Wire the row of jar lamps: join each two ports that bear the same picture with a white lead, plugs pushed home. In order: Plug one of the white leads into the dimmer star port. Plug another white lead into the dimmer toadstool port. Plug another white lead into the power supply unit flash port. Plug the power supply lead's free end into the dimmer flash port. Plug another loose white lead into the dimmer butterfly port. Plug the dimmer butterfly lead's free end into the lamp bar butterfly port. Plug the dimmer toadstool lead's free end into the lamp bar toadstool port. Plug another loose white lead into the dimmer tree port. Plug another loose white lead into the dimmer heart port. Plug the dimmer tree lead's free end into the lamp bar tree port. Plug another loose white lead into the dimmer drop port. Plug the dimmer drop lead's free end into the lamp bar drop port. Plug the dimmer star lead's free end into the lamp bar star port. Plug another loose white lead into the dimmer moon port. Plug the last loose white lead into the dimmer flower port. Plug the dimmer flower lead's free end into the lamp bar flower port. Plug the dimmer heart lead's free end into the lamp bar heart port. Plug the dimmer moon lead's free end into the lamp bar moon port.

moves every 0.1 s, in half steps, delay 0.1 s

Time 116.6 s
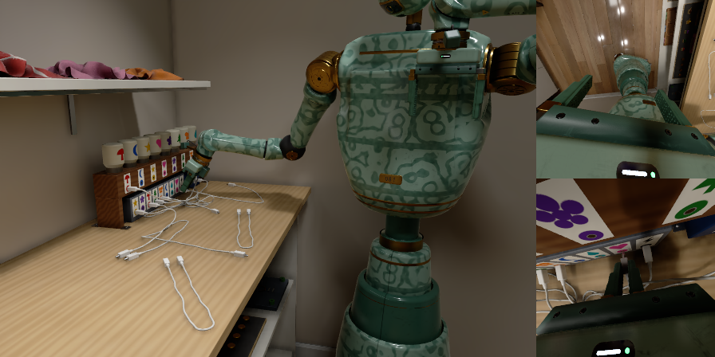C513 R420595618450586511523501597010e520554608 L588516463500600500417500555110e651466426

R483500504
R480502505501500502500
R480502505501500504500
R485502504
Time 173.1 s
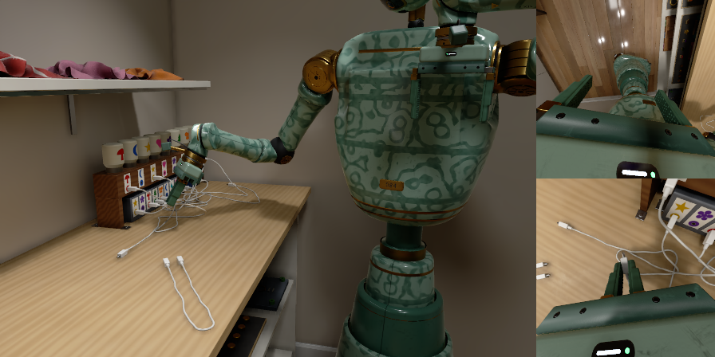C513 R429583535453586480462501592010e510554588 L584516447500600500417500556110e646466410

R525476574502522499500
R525476574502520500500
R523476576500520500500
R520476579500522500500e540496520
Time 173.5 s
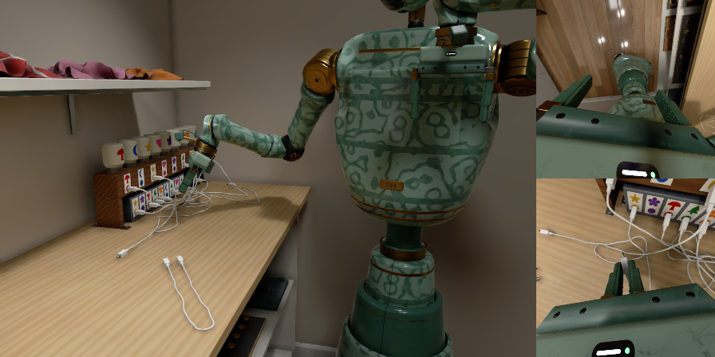C513 R435578551450586488477501597010e518552595 L584516447500600500417500556110e646466410

R515478582500522500500
R507484588500522500500
R493492597500522500500
R476500605502524500500
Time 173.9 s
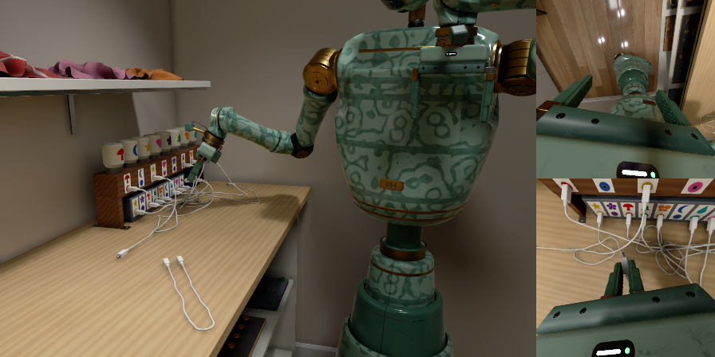C513 R437574569449586495493501600010e526551600 L584516447500600500417500556110e646466410

R459512601502524500500
R445528592500524500500
R441552574500522500500
R445572559502520500500
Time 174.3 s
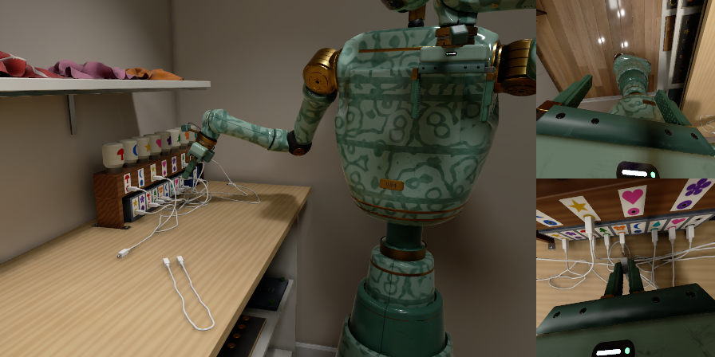C513 R427578590449586504511502599010e525549602 L584516447500600500417500556110e647466410

R456582539502518500500
R466580521501514502500
R480552507
hold
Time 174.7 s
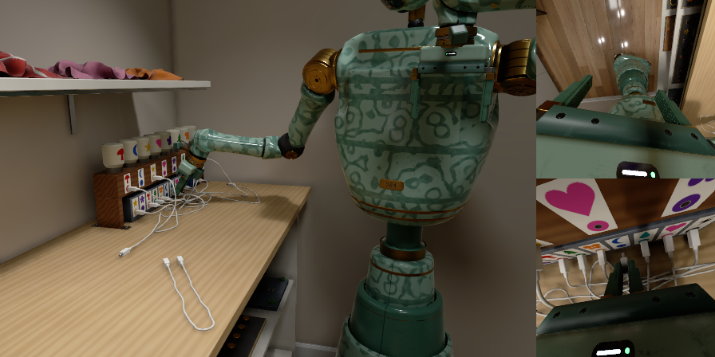C513 R418595598450586511523501597010e518551597 L584516447500600500417500556110e647466410

R500502498500500500500
hold
hold
hold
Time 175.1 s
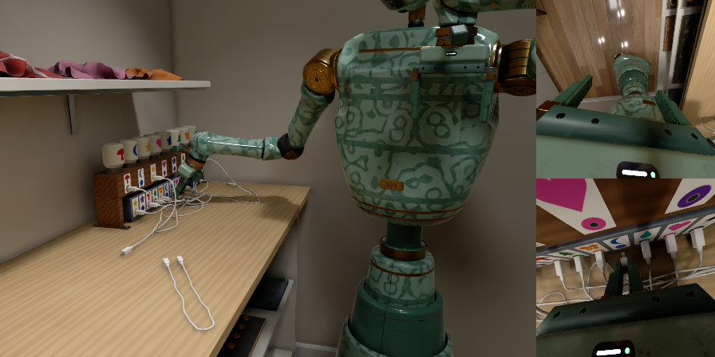C513 R418595598450586511523501597010e518551597 L584516447500600500417500556110e646466410

hold
hold
hold
hold
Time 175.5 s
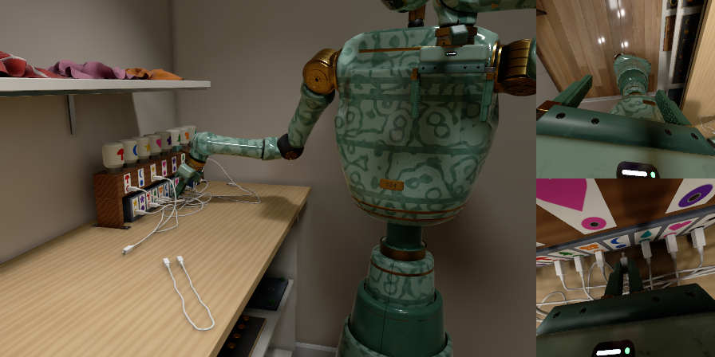C513 R418596598450586511523501597010e518551596 L584516447500600500417500556110e646466410

hold
hold
hold
R494498501
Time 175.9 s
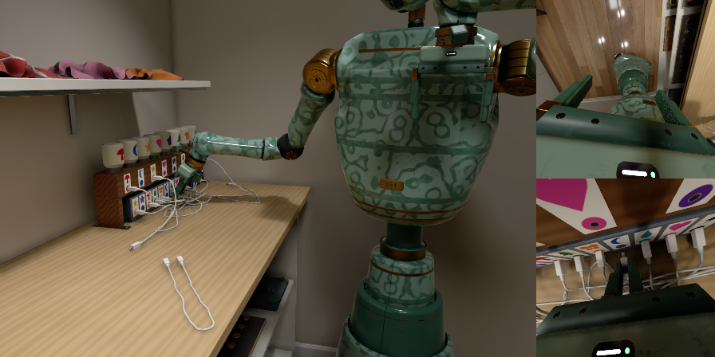C513 R418596598450586511523501597010e518551596 L584516447500600500417500556110e646466410

R487498503502502500500
R483498502
R483498502
R485498504
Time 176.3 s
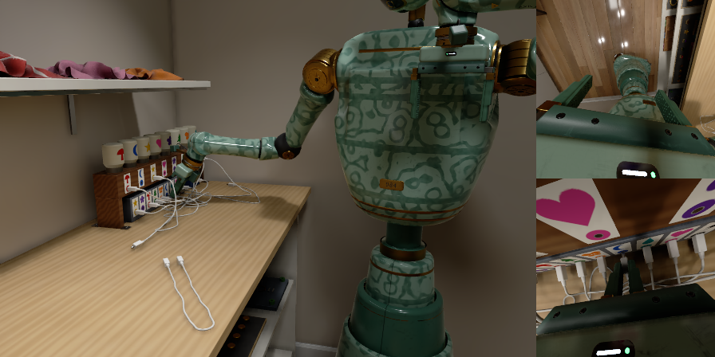C513 R415595598450586512524500597010e515551596 L584516447500600500417500556110e646466410

R483500504
R476500506
R469502507501500504500
hold
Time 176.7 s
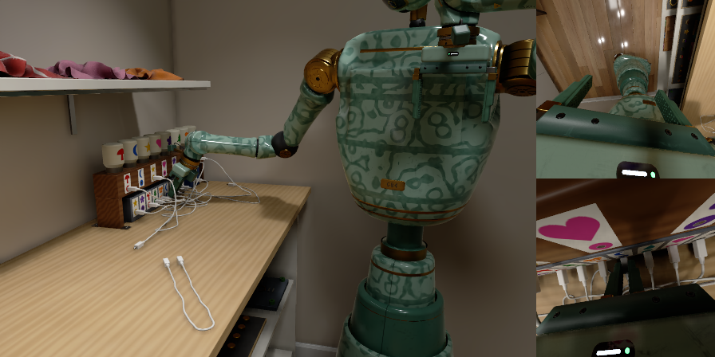C513 R413595599451586512523500597011e512550596 L585516447499600500417500556110e647466410

R480500505501500506500
R491500502
R502500500501500504500
R502500499
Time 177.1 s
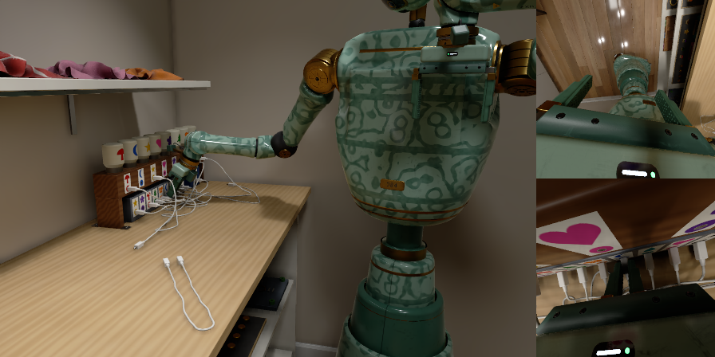C513 R413595599450586512523500597010e513550596 L584516447500600500417500556110e646466410

R502500499
hold
hold
R502500499498500500510
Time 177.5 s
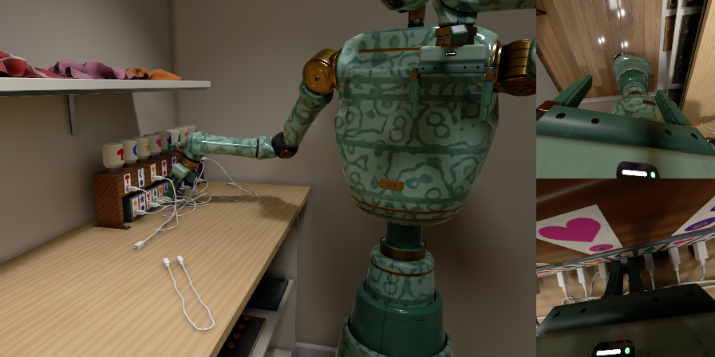C513 R413595599450585512523500597010e513550596 L584516447500600500417500556110e646466410

hold
R502494500500500500500
R511476498502500500500
R525454492502502500500
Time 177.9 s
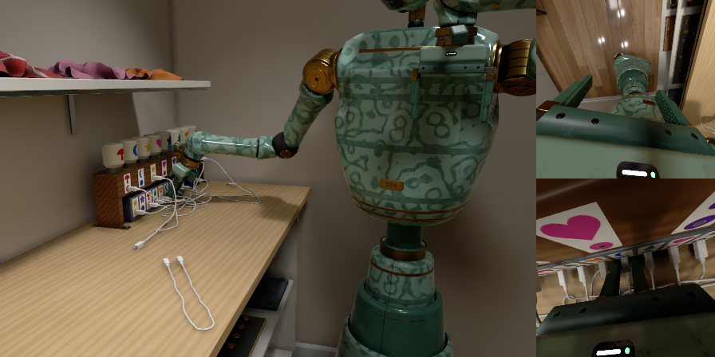C513 R414594598450586512523500597020e513550596 L584516447500600500417500556110e646466410

R539432476502506500500
R549420460500510500500
R550420446500514500500
R549430434499518498500
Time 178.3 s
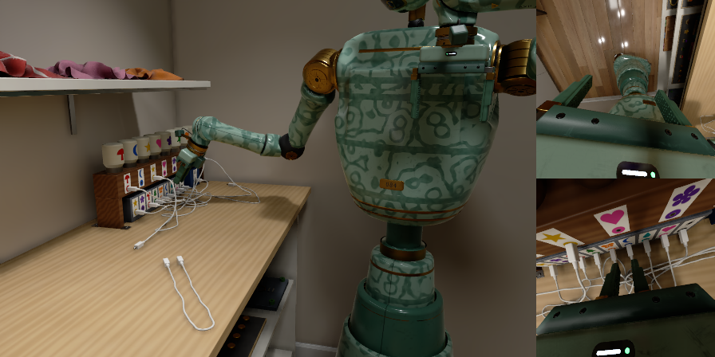C513 R423580592450585515528500596020e518551597 L584516447500600500417500556110e646466410

R542446420499520498500
R537462408500520498500
R529484398500522498500
R524500393500522498500
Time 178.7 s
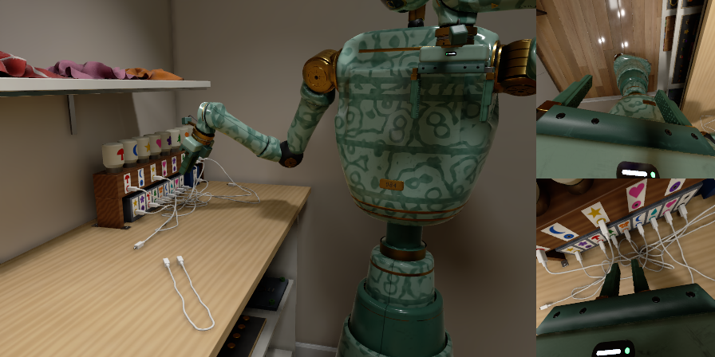C513 R431569574453585522542500591020e517556588 L584516447500600500417500556110e646466410

R520514392498522500500
R518520393498522500500
R515524397500520500500
R515526397500518500500
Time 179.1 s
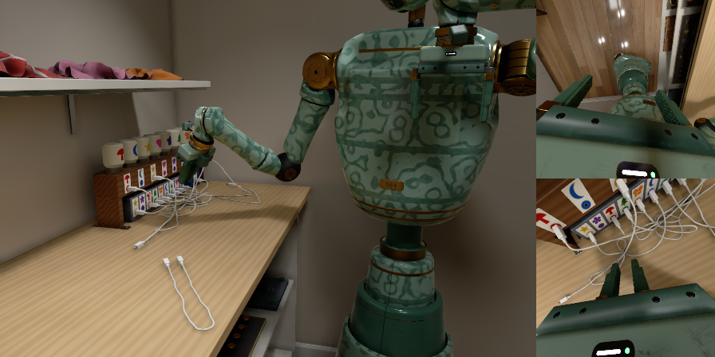C513 R436573551458586529556500583020e513563567 L584516447500600500417500556110e646466410

R515528397498518500500e498506415
R517528397498520500500e499500418
R516528401500520500500e501496418
R516528401500520500500e501490420
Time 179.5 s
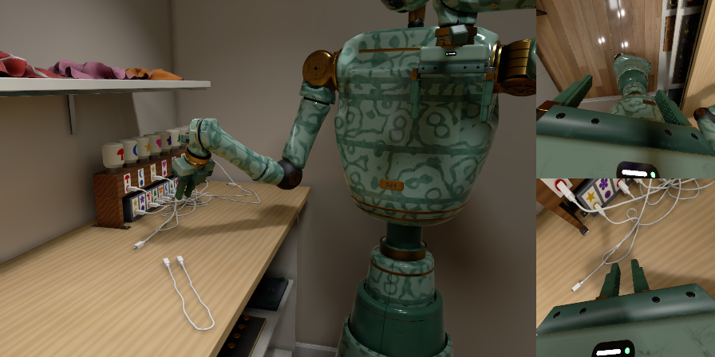C513 R439579529463586535568500573020e513565548 L584516447500600500417500556110e646466410

R516528401498520500500e500486422
R515524405498518500500e500482426
R517524405498520500500e498478425
R516522407498520500500e495472429
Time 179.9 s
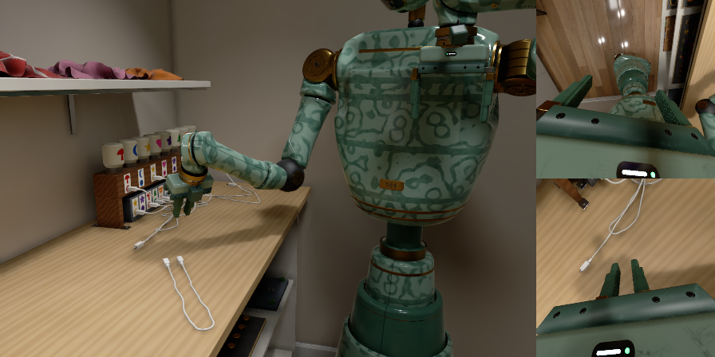C513 R442585508469586540579500562020e513562530 L584516447500600500417500556110e646466410

R516522409498520500500e498466425
R515522411498520500500e498460423
R514520417500520502500
R513518423500518502500
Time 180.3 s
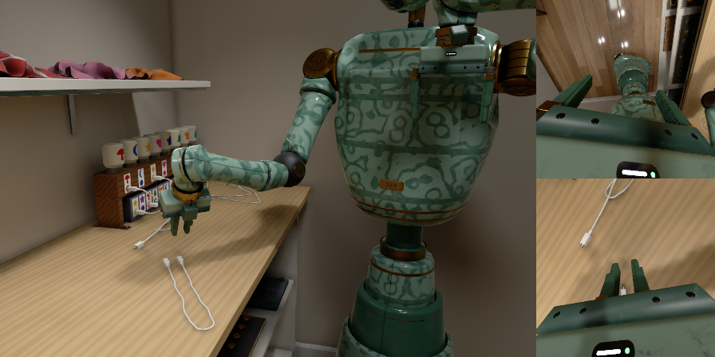C513 R445590487476586545588500547020e511552510 L584516447500600500417500556110e646466410

R510518433498516500500
R509518447496512499500
R507510471498506500500
hold
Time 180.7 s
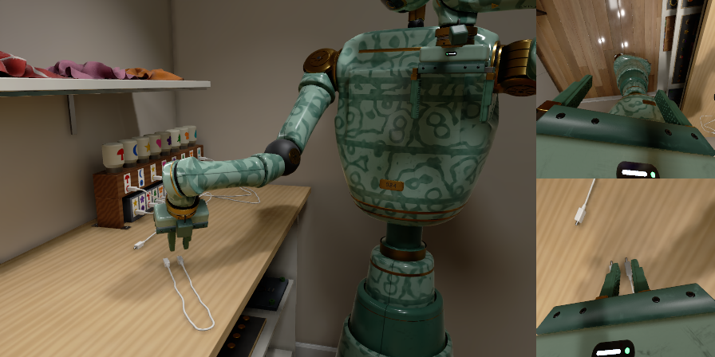C513 R447594476481587546592500538020e508544503 L584516447500600500417500556110e646466410

R500500500
hold
hold
R504512501498502500500
R505526503
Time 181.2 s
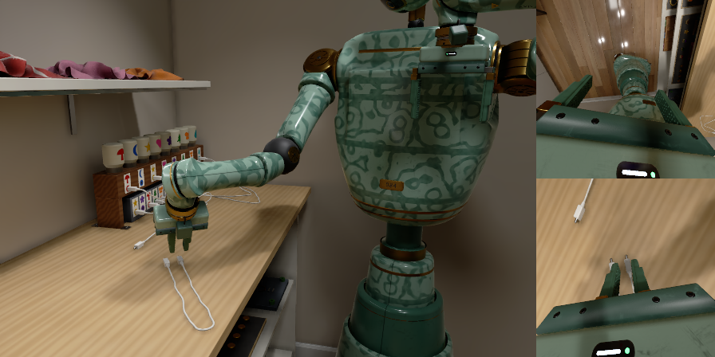C513 R447594475481587546592500538020e507543502 L584516447500600500417500556110e646466410

R503528503
R500524500
R500516500
R500512500
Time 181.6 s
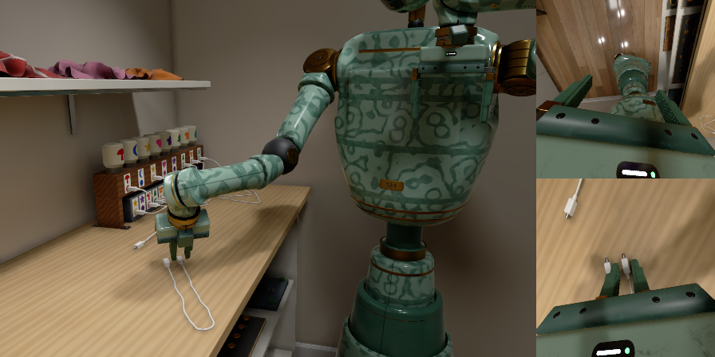C513 R448599475482587546593500537020e507544503 L584516447500600500417500556110e646466410

hold
hold
hold
R501500502500500502479
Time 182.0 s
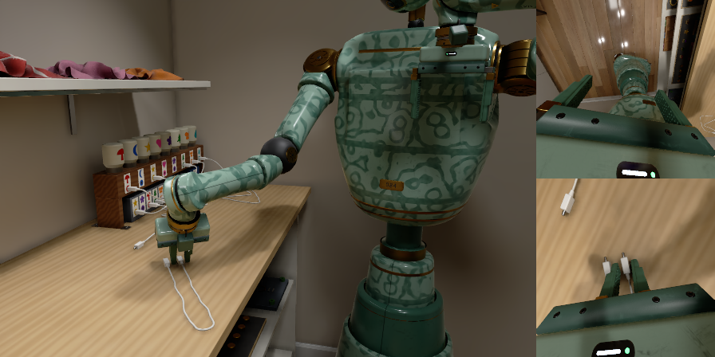C513 R448601475481587546593500537020e506543503 L584516447500600500417500556110e646466410

hold
hold
R500500500
R498490500
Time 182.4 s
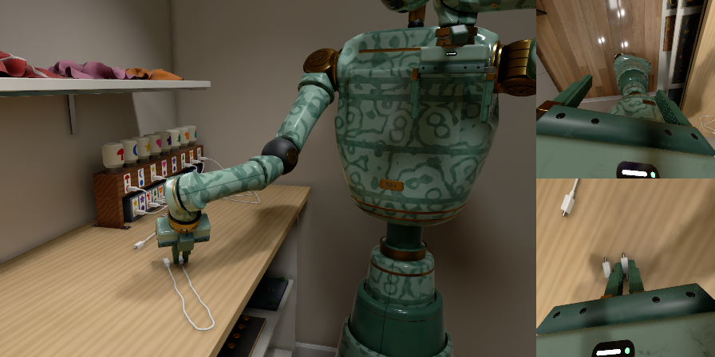C513 R448601475481587546593501537010e507544503 L584516447500600500417500556110e646466410

R496472499500500498500
R493462511500498498500
R489462536502492500500
R482468564502484500500e518544544
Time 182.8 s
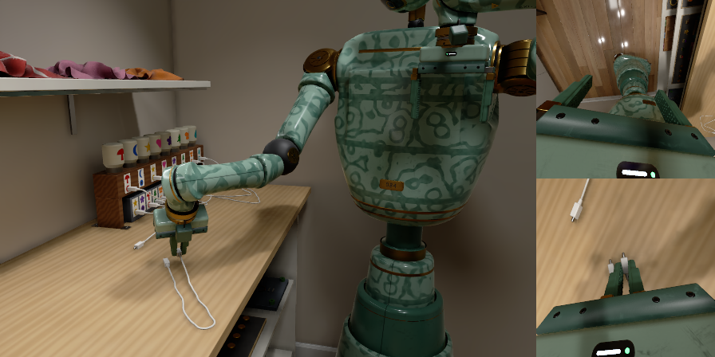C513 R446595477481587545592500539010e507544503 L584516447500600500417500556110e646466410

R479470579502478500500e514550559
R476472591502474500500e510550568
R472474596502472500500e506546578
R471476602502470500500e500540586
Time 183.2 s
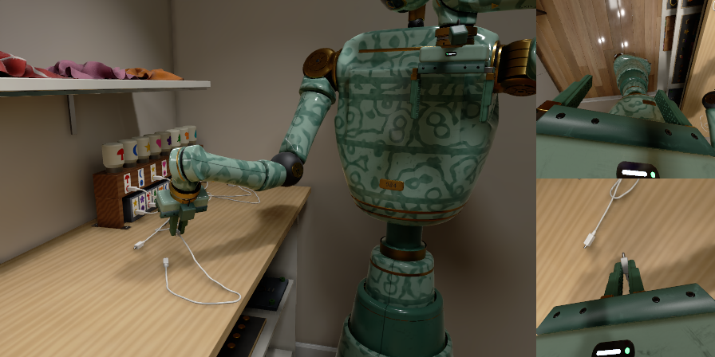C513 R442589494472587542584501554010e511554515 L584516447500600500417500556110e646466410

R471478602502468500500e496534594
R471480602500466500500e492528601
R469480604500466500500e489518606
R467480603502464500500e487508612
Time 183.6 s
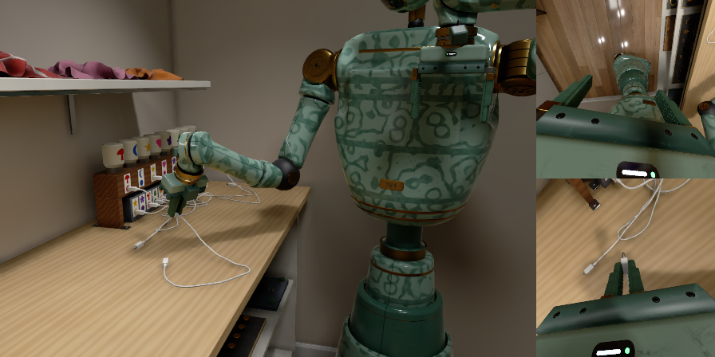C513 R435584516462586534568501574010e510562535 L584516447500600500417500556110e646466410

R467480603502464500500e486498616
R464482598500466500500e484488617
R460482595500468500500e483476613
R456482588500470500500e481468604
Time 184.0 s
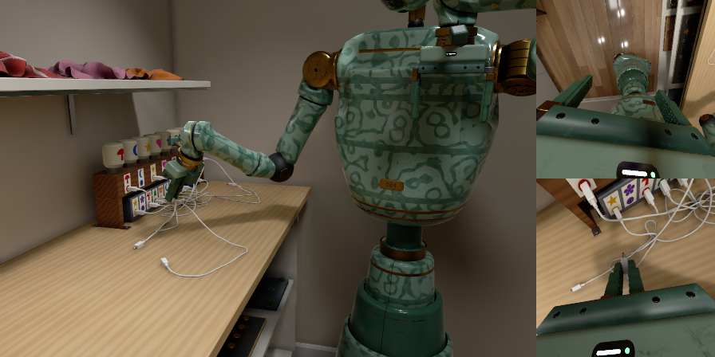C513 R428580537455586523546500589010e507562560 L584516447500600500417500556110e647466410

R450482578500472500500
R447484567500476500500
R448486553500482502500
R453502540500488502500
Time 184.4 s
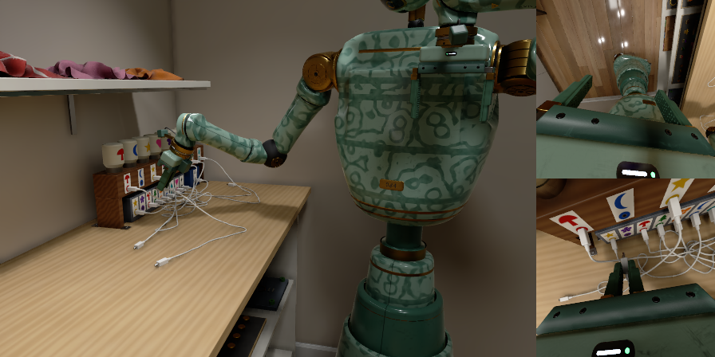C513 R417577553451586514527500596010e503555579 L584516447500600500417500556110e647466410

R458526527
R469548517
R482566508
R493570502500498500500
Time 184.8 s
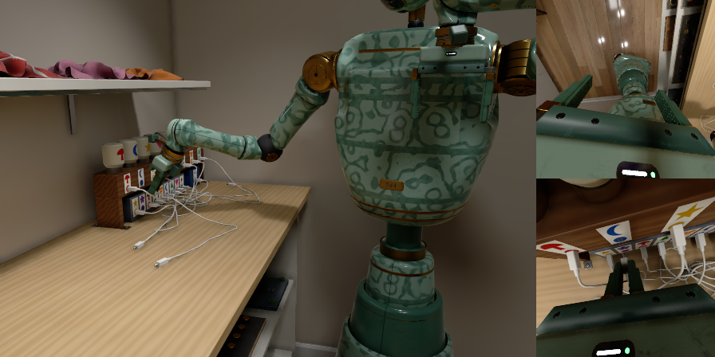C513 R409584559450586512524500597010e500551583 L584516447500600500417500556110e647466410

R500562500
R504546499
hold
hold
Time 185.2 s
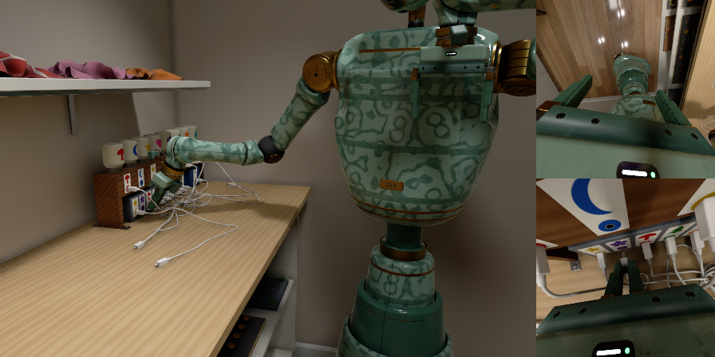C513 R408595559450586511523500597010e501552583 L584516447500600500417500556110e646466410

hold
R500502500
hold
R495502503
R489502503
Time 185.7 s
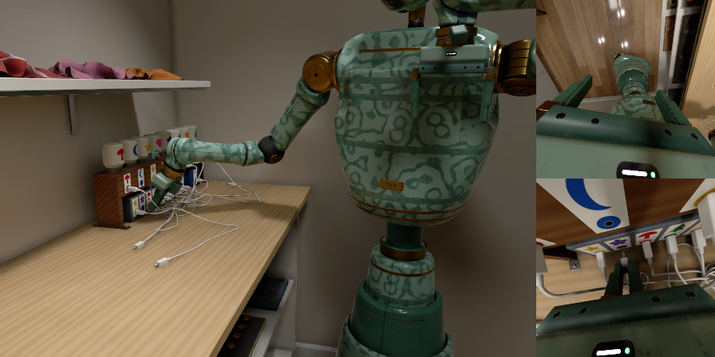C513 R408595559450586511523500597010e501552583 L584516447500600500417500556110e646466410

R485502504500500502500
R485500504
R485498504
R480498505
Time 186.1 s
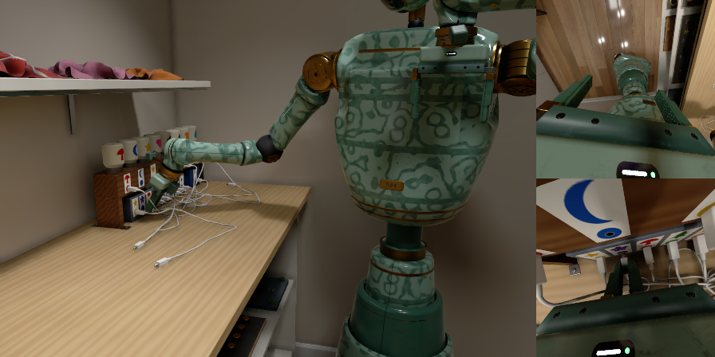C513 R406596559450586511523501597010e499551582 L584516447500600500417500556110e646466410

R474502506501502502500
R471502507
R471504507501500504500
R480504505
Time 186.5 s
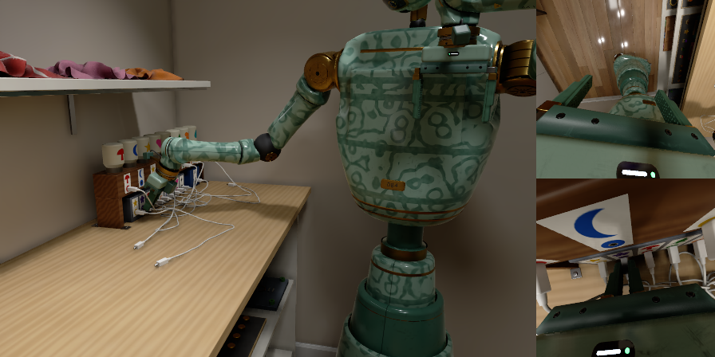C513 R404595560451586512524500597011e497550581 L585516447499600500417500556110e647466410

R491504504
R502502500501500504500
R504502499500500502500
hold
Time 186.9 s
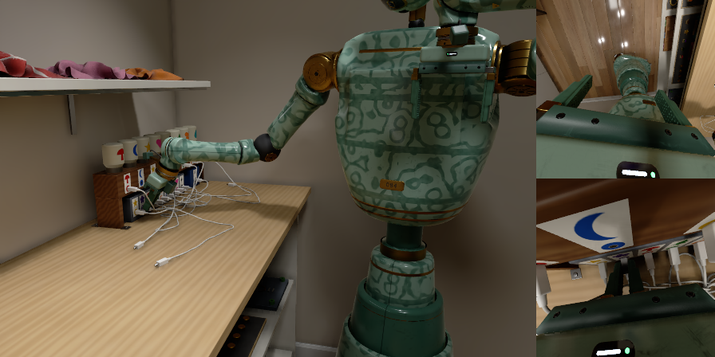C513 R404595560450586512523500597010e498551582 L584516447500600500417500556110e646466410

R502502500
hold
R502502500500500500510
hold
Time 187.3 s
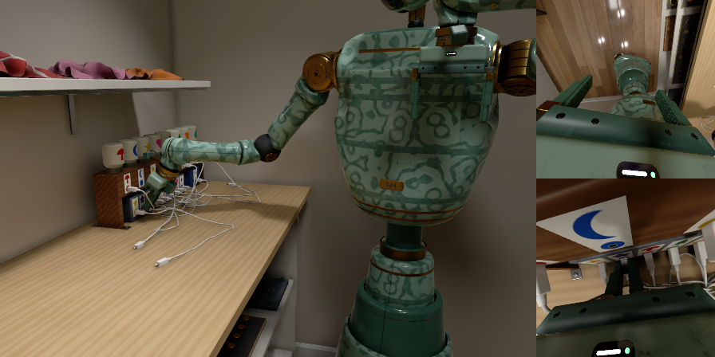C513 R404595560449586511523501597010e498551582 L584516447500600500417500556110e646466410

hold
hold
R502496499
R513476497e504498509
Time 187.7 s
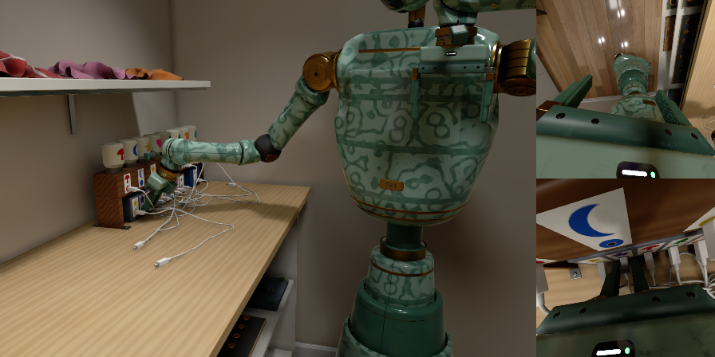C513 R404596560450586511523501597020e498551582 L584516447500600500417500556110e646466410

R524456495e512498517
R537452501500492500500
R551460500500482500500
R566468475500472500500
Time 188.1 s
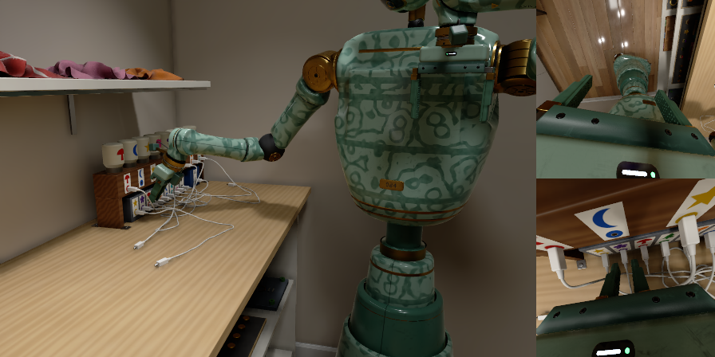C513 R412587559449585508517501599020e504551588 L584516447500600500417500556110e646466410

R574474440500466498500
R563484412500462498500
R548494396500460498500
R533502389500460498500
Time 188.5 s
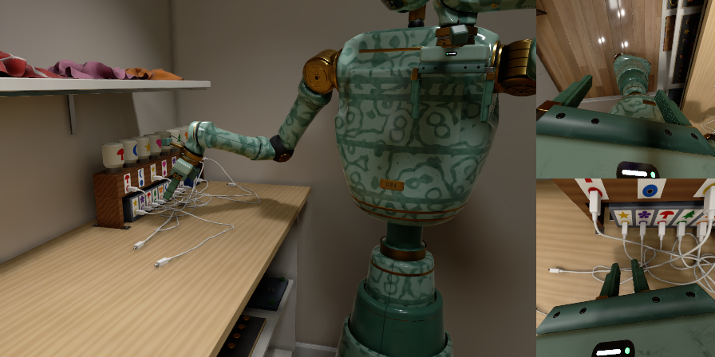C513 R425583542449586495490500599020e509552589 L584516447500600500417500556110e646466410

R526506385500460500500
R522510384498460500500
R520512383499460498500
R518516385500460498500
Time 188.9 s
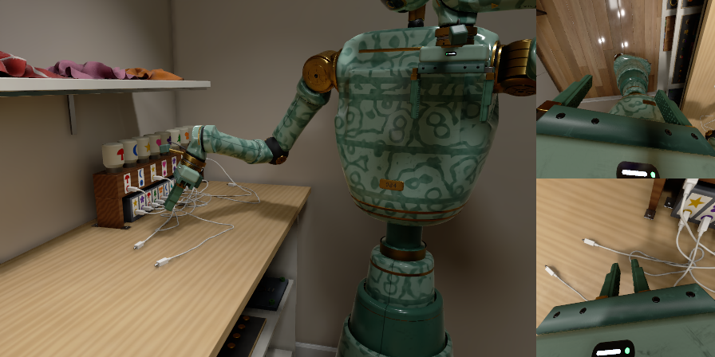C513 R430585518453586481462500592020e503553582 L584516447500600500417500556110e646466410

R517518387500460500500
R517518387498460500500
R520518385498460500500
R519520389500460500500
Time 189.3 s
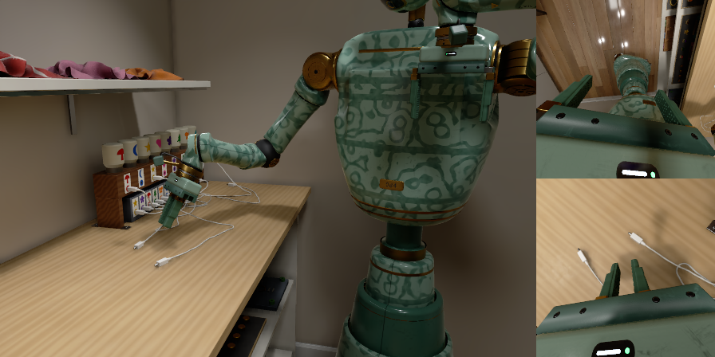C513 R434589494461586468437500577020e496554570 L584516447500600500417500556110e646466410

R519522396500462500500
R518520410498466500500
R514514427498474500500
R508508457500484500500
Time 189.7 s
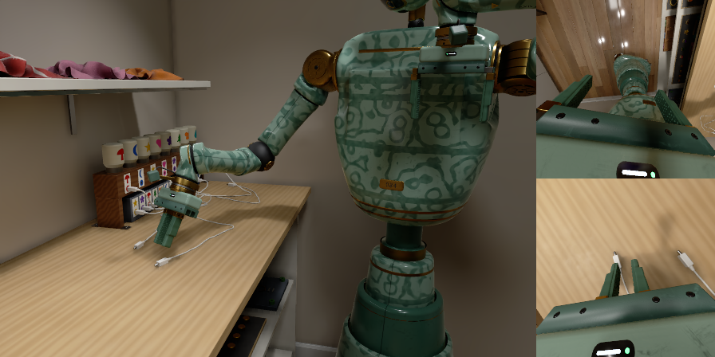C513 R437593476469587461421500562020e493554560 L584516447500600500417500556110e646466410

R504502484500494500500
hold
hold
hold
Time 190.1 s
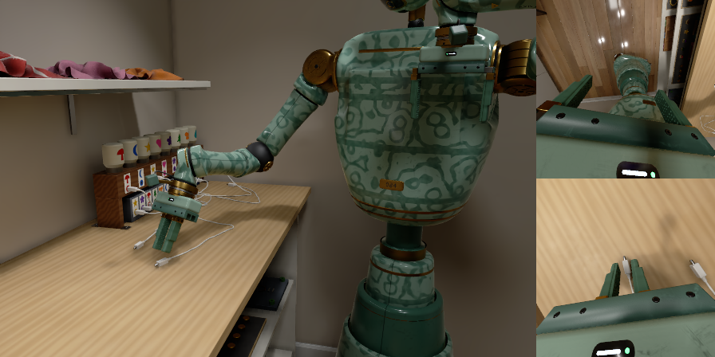C513 R438594473471587459419500558020e492553556 L584516447500600500417500556110e646466410

R502512500500498500500
R504524501498496500500
R504528501
R501524502
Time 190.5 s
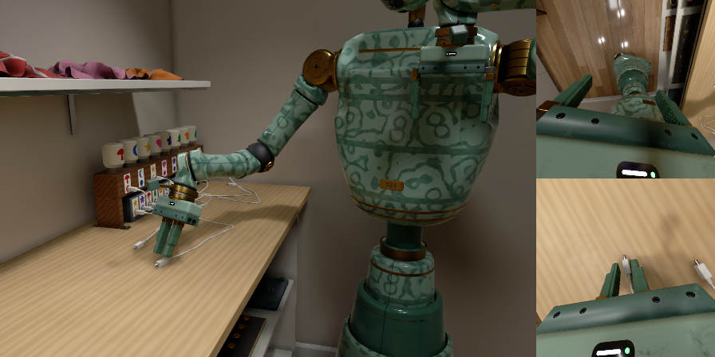C513 R438597473472586458418500557020e493554556 L584516447500600500417500556110e646466410

R502518500
R502512500
hold
hold
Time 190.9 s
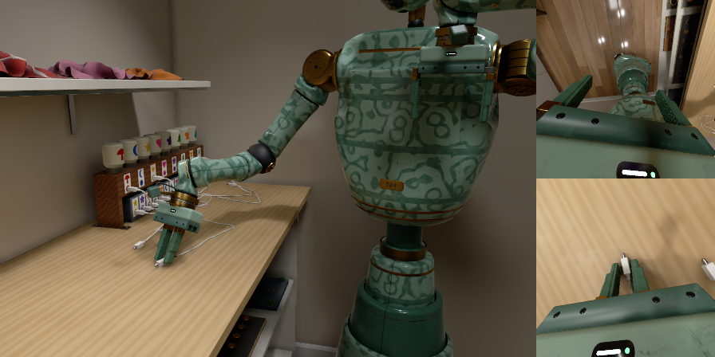C513 R438601473472586458418501557020e494555556 L584516447500600500417500556110e646466410

hold
R500500500500500498479
hold
hold
hold
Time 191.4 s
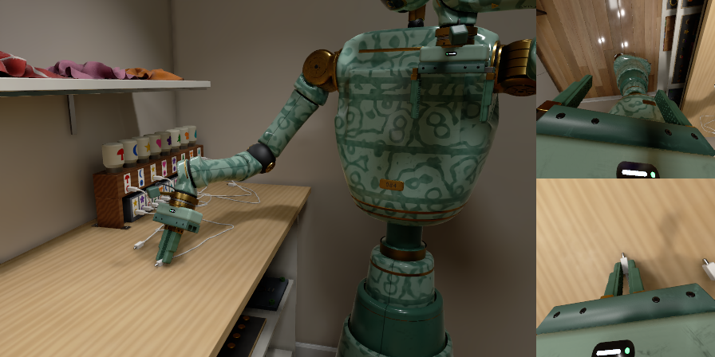C513 R439601473473587458418501557010e493554556 L584516447500600500417500556110e646466410

R500490502500500502500
R498474500
R497464512500502502500
R500464535500508500500
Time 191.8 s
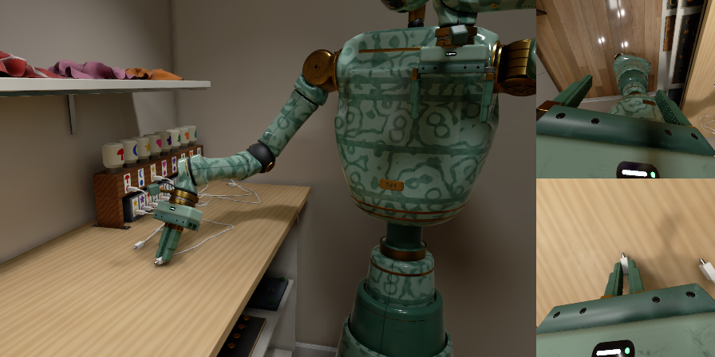C513 R438599473472586458418501557010e493554556 L584516447500600500417500556110e646466410

R502470558500512500500
R500474574500516500500e512498559
R500476586500520500500e519496566
R502478591500522500500e520492571
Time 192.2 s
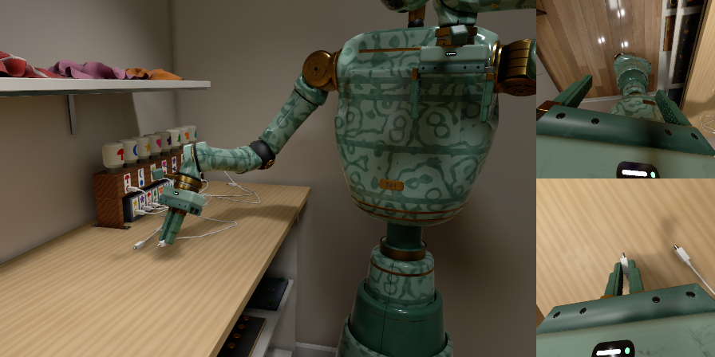C513 R438592484468586460422500563010e494553566 L584516447500600500417500556110e646466410

R502478595502522500500e524488572
R502478601502524500500e528488571
R501478605500528500500
R501480605500528500500
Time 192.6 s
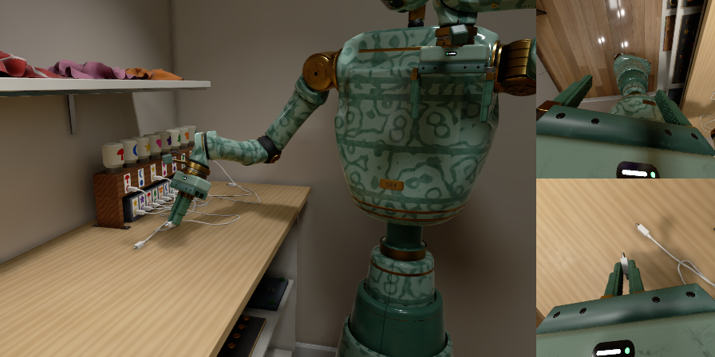C513 R439586507461586467436500577010e501550586 L584516447500600500417500556110e646466410

R501478605500528500500
R500476609500528500500
R500476609502528500500
R500476611502530499500e552490541
